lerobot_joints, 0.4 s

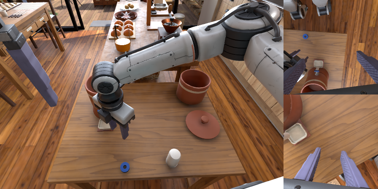R joints 97 11 -110 96 94 -71 -44, 414 -5 119, 1 0 -100, -80 -60 -1, 50. L joints 130 43 -98 111 124 -98 68, 360 169 392, 0 0 -100, 0 100 0, 128. Torso joints 360. Base. Head -15 47. Camera 147 -21 589, 66 -18 -73, -26 -97 0
{"right_j1.pos": 96.9, "right_j2.pos": 11.3, "right_j3.pos": -110.0, "right_j4.pos": 96.3, "right_j5.pos": 94.3, "right_j6.pos": -71.0, "right_j7.pos": -43.8, "right_grip.pos": 39, "left_j1.pos": 130.4, "left_j2.pos": 43.0, "left_j3.pos": -98.2, "left_j4.pos": 110.9, "left_j5.pos": 124.4, "left_j6.pos": -97.9, "left_j7.pos": 68.2, "left_grip.pos": 100, "t1.pos": 360.2, "forward.pos": 0.0, "left.pos": 0.0, "turn_left.pos": 0.0, "pan.pos": -15.0, "tilt.pos": 47.0}

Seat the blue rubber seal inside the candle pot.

{"right_j1.pos": 93.1, "right_j2.pos": 8.8, "right_j3.pos": -115.2, "right_j4.pos": 107.9, "right_j5.pos": 84.7, "right_j6.pos": -65.8, "right_j7.pos": -25.0, "right_grip.pos": 39, "left_j1.pos": 130.5, "left_j2.pos": 42.9, "left_j3.pos": -98.1, "left_j4.pos": 110.7, "left_j5.pos": 124.6, "left_j6.pos": -98.1, "left_j7.pos": 68.1, "left_grip.pos": 100, "t1.pos": 358.4, "forward.pos": 0.0, "left.pos": 0.0, "turn_left.pos": 0.0, "pan.pos": -15.0, "tilt.pos": 46.9}
